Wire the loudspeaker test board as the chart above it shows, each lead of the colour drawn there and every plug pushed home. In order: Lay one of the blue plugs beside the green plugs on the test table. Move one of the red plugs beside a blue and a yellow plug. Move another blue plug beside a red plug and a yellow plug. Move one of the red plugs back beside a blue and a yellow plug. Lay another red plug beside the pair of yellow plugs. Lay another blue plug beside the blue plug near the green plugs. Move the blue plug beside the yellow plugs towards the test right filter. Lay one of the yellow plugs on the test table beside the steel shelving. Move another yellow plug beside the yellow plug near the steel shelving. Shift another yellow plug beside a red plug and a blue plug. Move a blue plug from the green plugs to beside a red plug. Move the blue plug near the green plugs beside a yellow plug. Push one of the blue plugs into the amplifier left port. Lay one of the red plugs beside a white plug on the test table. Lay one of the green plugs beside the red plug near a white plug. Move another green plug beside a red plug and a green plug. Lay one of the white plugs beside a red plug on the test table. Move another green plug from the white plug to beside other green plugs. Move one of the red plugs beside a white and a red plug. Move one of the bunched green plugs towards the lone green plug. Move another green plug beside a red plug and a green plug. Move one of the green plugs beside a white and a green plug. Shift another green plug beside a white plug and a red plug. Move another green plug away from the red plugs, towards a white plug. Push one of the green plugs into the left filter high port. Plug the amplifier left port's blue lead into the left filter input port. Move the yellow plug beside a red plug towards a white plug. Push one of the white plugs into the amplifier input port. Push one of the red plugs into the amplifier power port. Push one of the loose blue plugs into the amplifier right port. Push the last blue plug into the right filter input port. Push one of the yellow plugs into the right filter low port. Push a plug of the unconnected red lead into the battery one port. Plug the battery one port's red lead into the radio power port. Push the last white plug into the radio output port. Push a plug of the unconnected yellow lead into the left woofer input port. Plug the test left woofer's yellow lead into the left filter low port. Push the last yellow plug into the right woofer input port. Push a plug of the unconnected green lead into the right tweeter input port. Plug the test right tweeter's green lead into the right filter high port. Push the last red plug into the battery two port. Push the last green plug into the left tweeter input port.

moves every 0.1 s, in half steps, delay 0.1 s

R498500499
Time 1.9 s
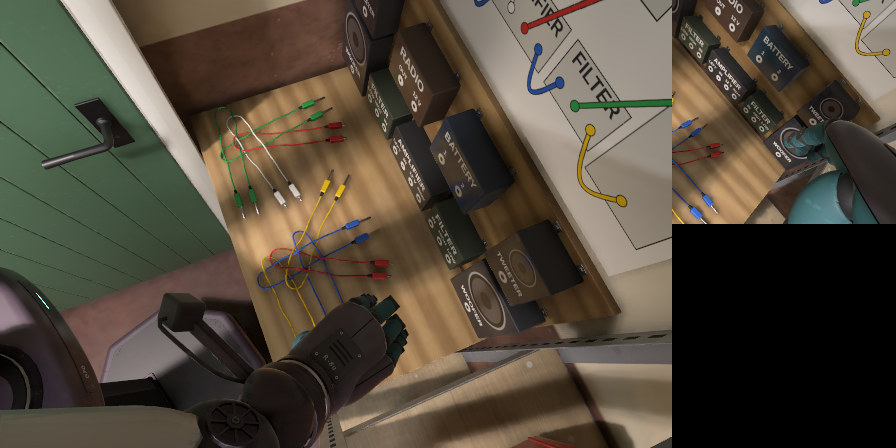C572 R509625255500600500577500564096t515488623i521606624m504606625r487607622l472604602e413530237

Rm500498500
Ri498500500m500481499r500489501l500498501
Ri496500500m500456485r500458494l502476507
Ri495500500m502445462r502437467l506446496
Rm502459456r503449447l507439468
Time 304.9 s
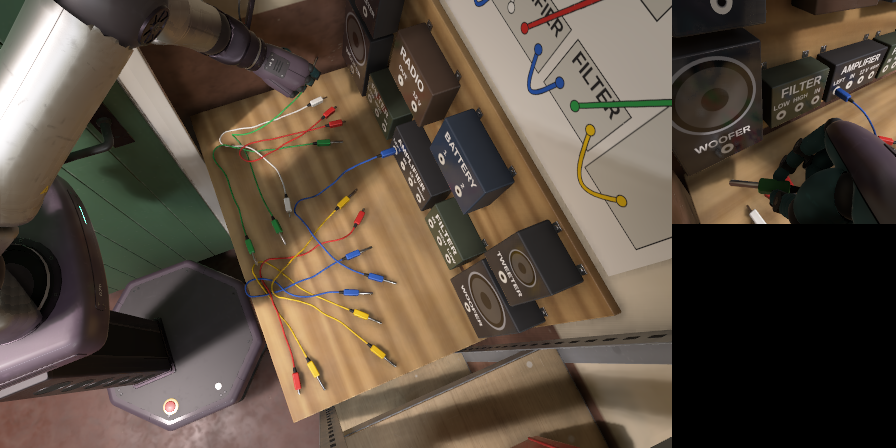C572 R496689392527585546587500450000t514541624i518562626m506545563r490542556l478542551e456577326

R506472509
hold
hold
R500498498500500500500
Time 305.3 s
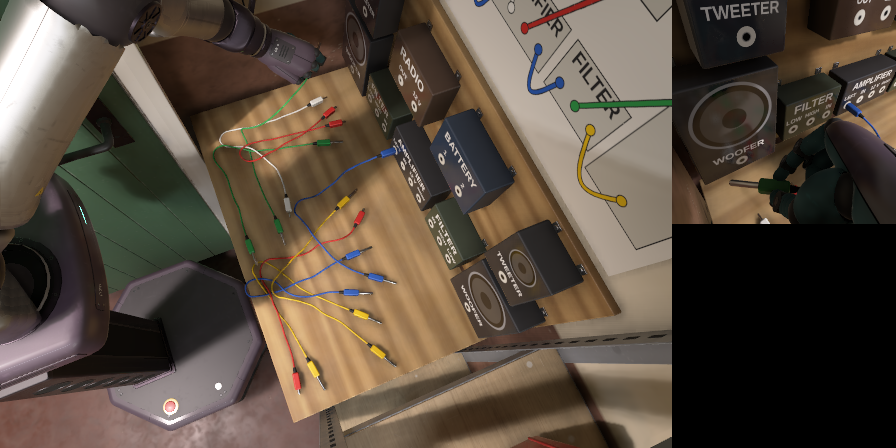C572 R498683395524585547589500454000t514541624i518562626m506545563r490542556l478542551e456574324

hold
hold
hold
R495512495500502500500
R491530494500504500500
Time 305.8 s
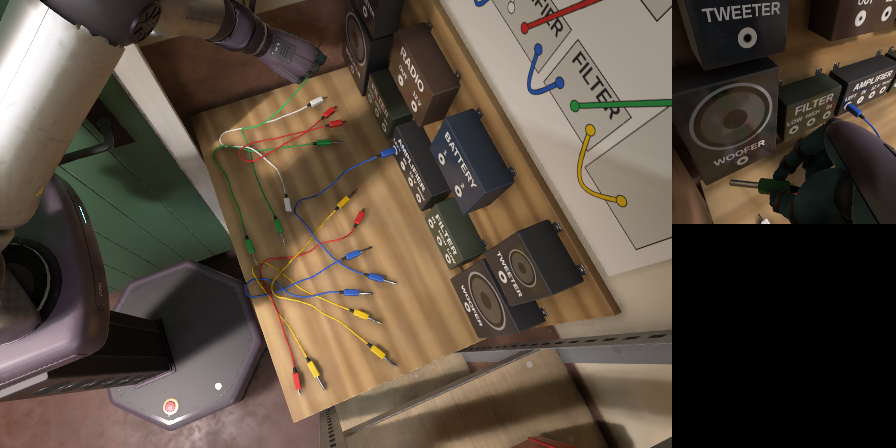C572 R498683395524585547589500454000t514541624i518562626m506545563r490542556l478542551e456574324

R484560490500510500500
R478586489500514500500
R473610484500522500500
R472622478500528500500
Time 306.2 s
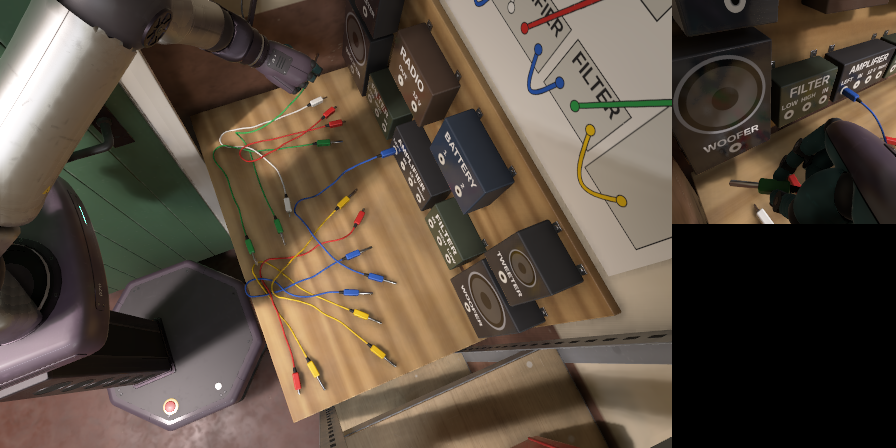C572 R496692394526585546586501449000t513541624i518562626m506545563r490542556l478542551e457579327

R477624471500532498500
R483620466500532498500
R488606467500528500500
R494588470500522500500
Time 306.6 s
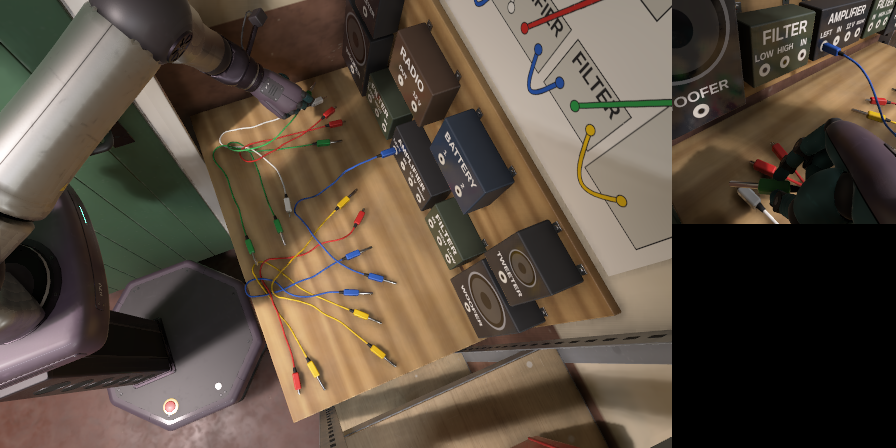C572 R493712390534585541577500436000t513541624i518562626m506545563r490542556l478542551e456594335

R498562479
R499538487t503515494i500484494
R499518494t501505498i499494498
R499508496t500499500i500501500
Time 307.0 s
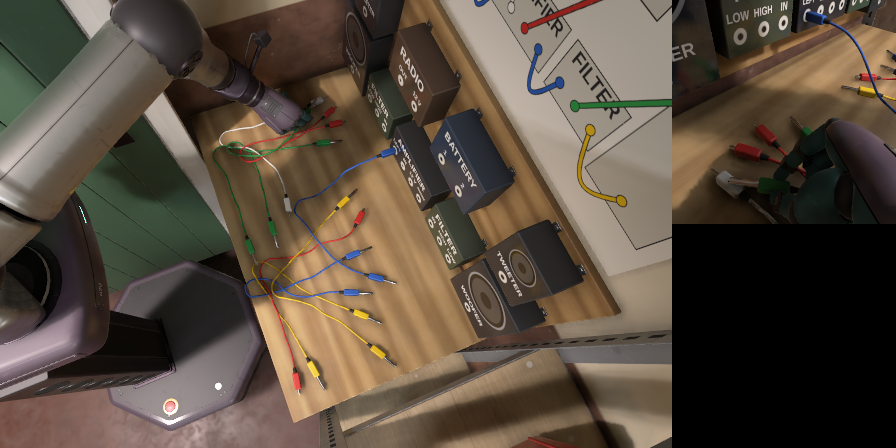C572 R493722387537585538572500430000t513540624i517562625m506545563r490542556l478542551e456605338

Rt500497500i501503500
Rt500495500i501505500
Rt500488500i499507500m500499505r500500503l501498502
Rt501485501i498505500m500498507r500499504l501498505
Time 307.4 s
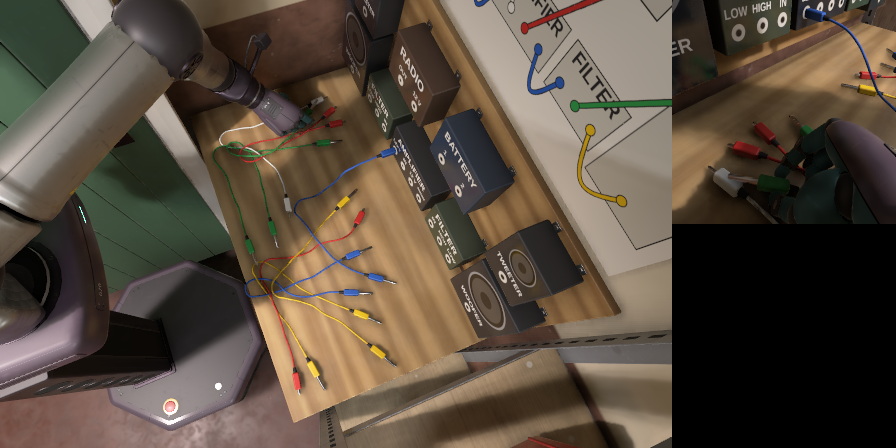C572 R493722387537585538572500430003t514538623i518567626m506545563r490542556l478542551e456606338

Rt501486501i498500500m500498507r500498507l500499504
Rt501490500i499496500m500500506r500500504l500499503
R498492500t500493500i499496500m500500504r500500504l500500502
R498484498t500496500r500500502
